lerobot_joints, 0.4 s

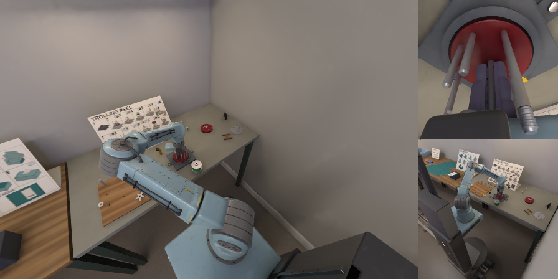R joints -35 69 -69 108 54 76 123, 554 -66 843, 1 0 -100, 50 87 0, 7. Torso joints 521. Base. Camera 5 135 1512, 57 -44 -70, -61 -79 0
{"j1.pos": -34.8, "j2.pos": 69.2, "j3.pos": -69.0, "j4.pos": 107.6, "j5.pos": 53.6, "j6.pos": 76.1, "j7.pos": 122.7, "grip.pos": 9, "t1.pos": 521.1, "forward.pos": 0.0, "left.pos": 0.0, "turn_left.pos": 0.0}

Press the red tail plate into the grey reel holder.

{"j1.pos": -34.6, "j2.pos": 69.3, "j3.pos": -69.0, "j4.pos": 107.1, "j5.pos": 52.7, "j6.pos": 76.6, "j7.pos": 123.2, "grip.pos": 30, "t1.pos": 521.2, "forward.pos": 0.0, "left.pos": 0.0, "turn_left.pos": 0.0}
